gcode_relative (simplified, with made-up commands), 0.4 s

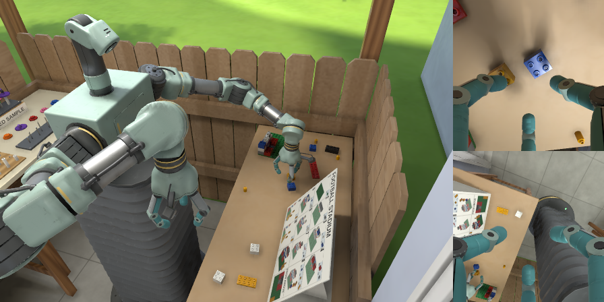R 383 -270 481, 0 0 -100, -98 17 0, 60, tips 0 -38 146, 33 19 147, -33 19 146. L 541 351 64, -2 0 -100, 34 -94 0, 60, tips 0 38 146, 33 -19 146, -33 -19 147. Base. Camera 633 -645 1014, -27 72 -64, 95 31 -5

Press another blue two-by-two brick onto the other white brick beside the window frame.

T1 G91 G1 X0.0 Y-0.8 Z-0.1 A0.0 B0.0 C0.0 S60.1
T2 G91 G1 X13.8 Y-16.0 Z-5.3 A0.2 B0.0 C1.4 S59.7
